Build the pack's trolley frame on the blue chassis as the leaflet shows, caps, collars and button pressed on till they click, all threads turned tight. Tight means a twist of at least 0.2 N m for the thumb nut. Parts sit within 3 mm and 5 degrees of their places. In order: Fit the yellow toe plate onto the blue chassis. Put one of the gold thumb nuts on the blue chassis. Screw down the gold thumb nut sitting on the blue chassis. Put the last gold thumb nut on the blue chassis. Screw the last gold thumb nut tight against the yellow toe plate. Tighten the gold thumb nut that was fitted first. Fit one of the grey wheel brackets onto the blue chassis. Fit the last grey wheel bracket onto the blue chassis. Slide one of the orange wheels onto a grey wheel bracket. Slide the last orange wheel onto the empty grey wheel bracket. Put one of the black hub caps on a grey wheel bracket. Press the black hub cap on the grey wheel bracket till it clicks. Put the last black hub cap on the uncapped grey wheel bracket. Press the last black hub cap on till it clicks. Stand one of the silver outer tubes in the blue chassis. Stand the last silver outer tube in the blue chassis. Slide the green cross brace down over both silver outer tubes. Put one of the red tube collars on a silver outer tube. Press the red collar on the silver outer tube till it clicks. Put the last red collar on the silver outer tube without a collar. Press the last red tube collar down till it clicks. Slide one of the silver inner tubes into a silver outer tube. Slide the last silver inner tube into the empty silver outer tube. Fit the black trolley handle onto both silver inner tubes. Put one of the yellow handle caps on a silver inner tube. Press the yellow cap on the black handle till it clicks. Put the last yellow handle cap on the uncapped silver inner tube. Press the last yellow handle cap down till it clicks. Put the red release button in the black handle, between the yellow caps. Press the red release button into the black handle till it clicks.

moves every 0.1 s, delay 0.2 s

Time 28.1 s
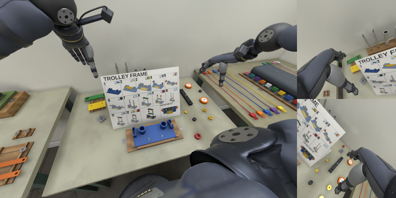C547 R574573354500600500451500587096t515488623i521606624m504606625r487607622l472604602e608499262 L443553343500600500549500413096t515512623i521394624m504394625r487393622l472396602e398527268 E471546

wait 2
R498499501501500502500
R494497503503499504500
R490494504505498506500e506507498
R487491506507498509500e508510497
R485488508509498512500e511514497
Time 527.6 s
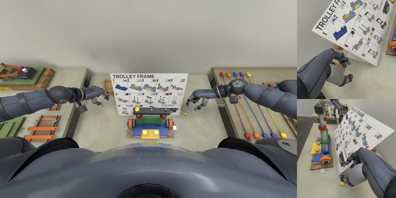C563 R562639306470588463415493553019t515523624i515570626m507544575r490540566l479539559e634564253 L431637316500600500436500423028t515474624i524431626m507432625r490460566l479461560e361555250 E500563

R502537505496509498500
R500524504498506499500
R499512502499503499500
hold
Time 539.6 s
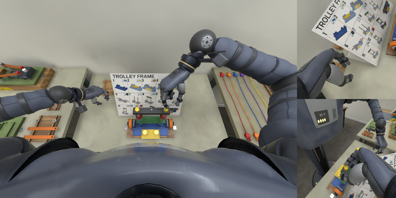C563 R522592289514587452403501474014t515527624i515567626m506543574r490540566l478539559e611566296 L431637316500600499436500423028t515474624i524431626m507432625r490460566l479461560e361555250 E500563

R522506513504499502500t500493500i500506500
R534509520507499503500
R542511526509499503500i500503500
R544512529510499503500
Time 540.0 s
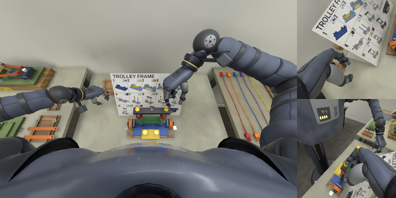C563 R526593292513588455404501474020t515523624i515571626m506543574r490540566l478539559e615565293 L431637316501600499436500423028t515474624i524431626m507432625r490460566l479461560e361555250 E500563

R542513530510500503500
R540514532511501503500
R538514534511503503500e512494481
R536516535512504502500e509494485
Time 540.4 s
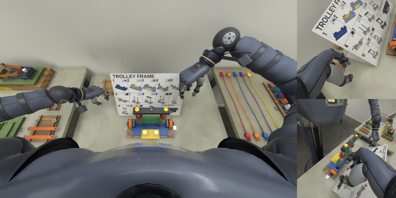C563 R544598305508594468404499473024t515520624i515574626m506543574r490540566l478539559e623564282 L431637316500600500436500423028t515474624i524431626m507432625r490460566l479461560e361555250 E500563

R534518537513504501500
R531520537513505501500
R528523538513506501500
R524527538513505501500
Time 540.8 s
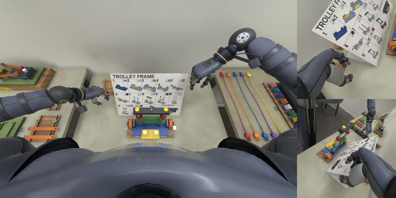C563 R560606321503599485402500478024t515520624i515574626m506543574r490540566l478539559e628563274 L431637316500600500436500423028t515474624i524431626m507432625r490460566l479461560e361555250 E500563

R519530538513505500500
R514534537513504500500
R509537536512503500500
R503539535512502500500e489515512
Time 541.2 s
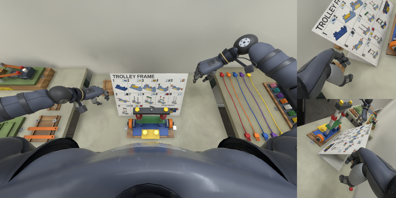C563 R571617338501600503401502486024t515520624i515574626m506543574r490540566l478539559e627566273 L431637316500600500436500423028t515474624i524431626m507432625r490460566l479461560e361555250 E500563

R499541534512501500500e487517513
R494541533511501501500e484520515
R490541533511501501500
R487539535512502502500
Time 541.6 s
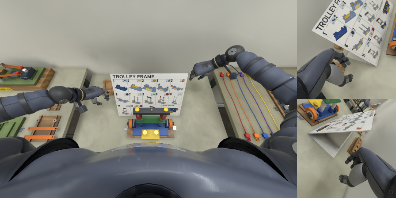C563 R573632353501598518401503490024t515520624i515574626m506543574r490540566l478539559e623573278 L431637316500600500436500423028t515474624i524431626m507432625r490460566l479461560e361555250 E500563

R484537536512503502500
R481534535512504502500
R480530534513504503500
R483522527510504502500
